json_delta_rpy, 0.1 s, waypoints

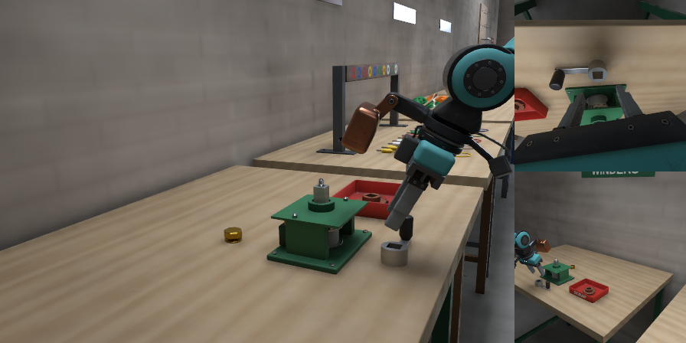R 569 -90 78, 45 -9 -89, 19 98 0, 56. Camera 678 568 302, 15 -96 -23, -99 -14 -5

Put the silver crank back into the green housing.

{"arm": {"position": {"x": 0.0, "y": 0.0, "z": -20.0}, "rotation": {"roll": 0.1, "pitch": 0.0, "yaw": -0.1}}}
